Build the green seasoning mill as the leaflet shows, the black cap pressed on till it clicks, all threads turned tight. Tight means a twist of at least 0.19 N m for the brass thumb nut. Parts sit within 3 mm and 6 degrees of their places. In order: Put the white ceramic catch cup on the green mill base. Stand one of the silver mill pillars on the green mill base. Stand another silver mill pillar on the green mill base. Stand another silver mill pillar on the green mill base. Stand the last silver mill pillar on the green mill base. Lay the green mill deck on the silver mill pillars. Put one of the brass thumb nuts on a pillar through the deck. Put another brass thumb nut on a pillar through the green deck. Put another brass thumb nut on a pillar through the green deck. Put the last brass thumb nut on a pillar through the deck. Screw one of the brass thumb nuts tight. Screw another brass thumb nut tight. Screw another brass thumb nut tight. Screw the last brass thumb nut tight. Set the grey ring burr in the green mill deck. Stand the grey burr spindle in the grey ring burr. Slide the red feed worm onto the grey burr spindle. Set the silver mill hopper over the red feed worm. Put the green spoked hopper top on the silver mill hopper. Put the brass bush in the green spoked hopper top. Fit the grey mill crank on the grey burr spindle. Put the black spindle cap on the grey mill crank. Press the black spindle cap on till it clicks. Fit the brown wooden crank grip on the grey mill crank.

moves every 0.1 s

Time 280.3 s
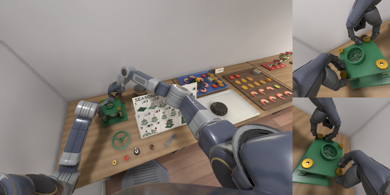C552 R447632359500600499400500497030t515524624i524569625m507570625r490541566l479539560e537580320 L427632327500600500557501418031t515477625i524431625m507431625r490460566l478461559e421621240

hold
hold
Rt500505500i500495500m500495500 L501500499t500493499i500504500m500505500
R501500499 L501501499499501499500
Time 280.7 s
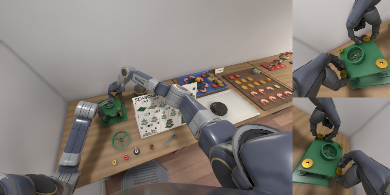C551 R446632359500600500400500497029t515525624i524569625m507569625r490541566l479539560e537580320 L427632327500600501557501418029t515476625i524431625m507431625r490460566l478461559e421621240

Rt500505500i500494500m500495500 Li500504500m500505500
R501500498501500500500t500499500i500494500m500495500 Lt500501500i500504500m500505500
Rt500499500i500494500m500495500 Li500504500m500505500
R500500499500502500500i500494500m500495500 L501500499500502500500i500504500m499500500
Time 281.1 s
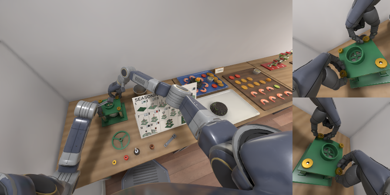C551 R446632359500600500400500497021t515526625i524562626m507562625r490541566l479539560e537581320 L427632327501600500556500417021t515473624i524437625m507437626r490460566l478461559e421621241

R501500499500509500500t501503500i499498500m500499500 L501500499500508500500i500504500m500499499
R502500499500517499500t501510498i499497499m500498499r500500499l500500499e512500502 L502500498500516500500i500505500
R502500499500527499500t502516496i499495498m499496498r500500497l500500497e513505500 L502499498500527500500t500494499i499501499m500504499r500500499e492498488
R501500499500535500500t502518495i499492497m499493497l501500497e509516493 L501499499500536500500t501491498i499502499m500506499r500500497l501500498
